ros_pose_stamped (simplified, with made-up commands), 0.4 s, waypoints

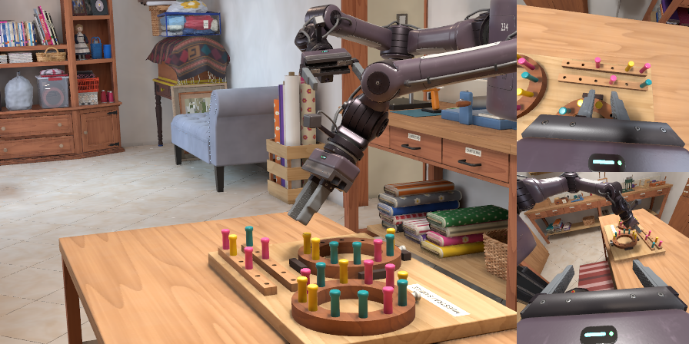R 458 -79 1149, -20 89 -40, 98 19 -5, 110. L 599 398 957, 59 20 -78, 31 -95 0, 28. Camera 732 1787 1303, -4 -98 -19, -100 5 -3
right_pose: {position: {x: 0.4577, y: -0.0785, z: 1.1493}, orientation: {x: -0.544, y: -0.637, z: -0.330, w: 0.435}}
right_gripper: {position: 0.1100}
left_pose: {position: {x: 0.5993, y: 0.3978, z: 0.9573}, orientation: {x: -0.932, y: -0.150, z: -0.327, w: 0.053}}
left_gripper: {position: 0.0284}

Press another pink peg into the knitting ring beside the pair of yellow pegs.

right_pose: {position: {x: 0.4591, y: -0.0784, z: 1.1487}, orientation: {x: -0.544, y: -0.638, z: -0.329, w: 0.435}}
left_pose: {position: {x: 0.6558, y: 0.3920, z: 0.9501}, orientation: {x: -0.935, y: -0.131, z: -0.326, w: 0.046}}
